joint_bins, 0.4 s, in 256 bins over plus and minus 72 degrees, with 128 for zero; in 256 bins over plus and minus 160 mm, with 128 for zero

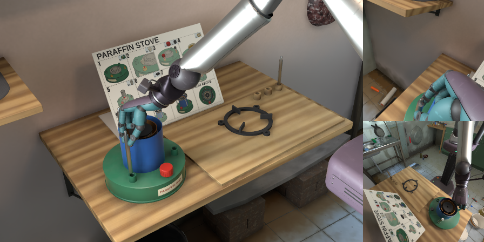R joints -21 54 19 85 25 1 -10, 561 422 197, -15 40 -90, 94 35 0, 0, tips 16 36 124, 16 58 125, 7 45 63, -10 43 56, -22 42 50. Torso joints 806. Base. Camera -318 747 868, 73 -40 -56, -51 -86 -4

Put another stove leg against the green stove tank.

129 129 128 127 128 130 128 0 128 128 128 128 128 128 128 128 128 128 128 128 128 128 128 128 128 128 128
